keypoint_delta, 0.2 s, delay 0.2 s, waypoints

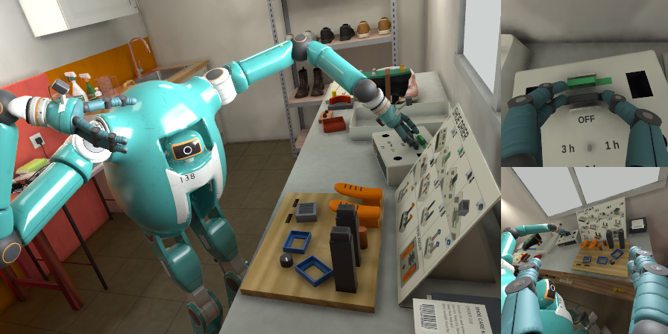R -312 199 731, 91 37 16, 3 34 -94, 126, tips 0 -75 146, 12 74 147, -12 74 147. L 432 546 1107, 61 79 -5, -27 14 -95, 51, tips 0 35 145, 12 -34 146, -12 -33 147. Base. Camera 644, -9 44 89, 98 20 0

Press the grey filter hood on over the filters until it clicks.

R501499499499500502500500502 L480480490495503482505497518t500510500i500490500m500490500 B500500500
